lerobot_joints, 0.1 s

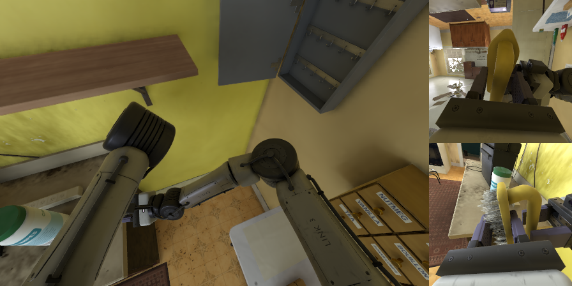R joints 86 -10 -121 96 -67 -23 -51, 312 303 1205, -13 98 -16, 90 19 39, 36. L joints 102 -16 138 92 29 96 134, 374 323 1201, -89 -20 -41, 15 -98 16, 46. Torso joints 742. Base. Head 2 55. Camera 232 3 1720, 57 2 -82, 4 -100 0
{"right_j1.pos": 85.7, "right_j2.pos": -10.3, "right_j3.pos": -120.9, "right_j4.pos": 96.1, "right_j5.pos": -66.9, "right_j6.pos": -23.0, "right_j7.pos": -50.6, "right_grip.pos": 38, "left_j1.pos": 102.0, "left_j2.pos": -15.8, "left_j3.pos": 137.9, "left_j4.pos": 92.5, "left_j5.pos": 29.1, "left_j6.pos": 96.1, "left_j7.pos": 134.4, "left_grip.pos": 49, "t1.pos": 741.9, "forward.pos": 0.0, "left.pos": 0.0, "turn_left.pos": 0.0, "pan.pos": 2.3, "tilt.pos": 55.0}

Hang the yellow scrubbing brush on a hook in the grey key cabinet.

{"right_j1.pos": 85.7, "right_j2.pos": -10.3, "right_j3.pos": -120.9, "right_j4.pos": 96.1, "right_j5.pos": -66.9, "right_j6.pos": -23.0, "right_j7.pos": -50.6, "right_grip.pos": 32, "left_j1.pos": 101.8, "left_j2.pos": -14.7, "left_j3.pos": 136.8, "left_j4.pos": 88.5, "left_j5.pos": 28.4, "left_j6.pos": 99.3, "left_j7.pos": 135.0, "left_grip.pos": 87, "t1.pos": 742.0, "forward.pos": -0.1, "left.pos": 0.0, "turn_left.pos": 0.0, "pan.pos": 2.3, "tilt.pos": 55.0}
